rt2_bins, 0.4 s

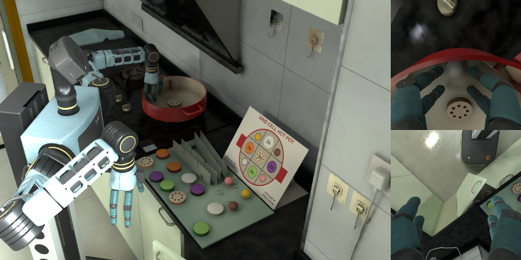R 328 -291 339, 0 0 -100, 0 100 0, 112, tips 19 -66 131, 19 66 131, -19 66 131, -19 -66 131. L 149 646 111, -2 5 -100, 15 99 5, 39, tips 19 27 131, 19 -28 131, -19 -28 131, -19 28 131. Base. Camera 665 -1137 1213, -14 80 -58, 98 17 0

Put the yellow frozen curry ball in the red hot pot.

0 128 128 128 128 128 128 0 128 128 128 128 128 128 128 128 128 128 128 128 149 105 169 120 125 156 152 128 131 128 128 126 128 128 125 128 128 131 128 128 128 128
